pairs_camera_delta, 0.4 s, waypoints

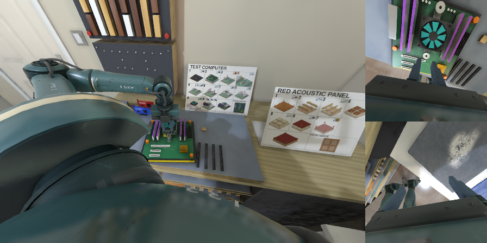R 503 325 143, 0 71 70, 69 50 -51, 110. L -69 30 562, 0 72 70, 100 -1 2, 25. Base. Head 46 44. Camera 548, 0 -71 -70

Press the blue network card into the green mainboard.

R: position x=+0 y=+0 z=+0 | L: position x=+0 y=+0 z=+0 rotation rx=+0.0 ry=-0.1 rz=-0.1 | base forward=-13 left=+17 turn_left=+0.0 | head pan=-0.1 tilt=+0.0
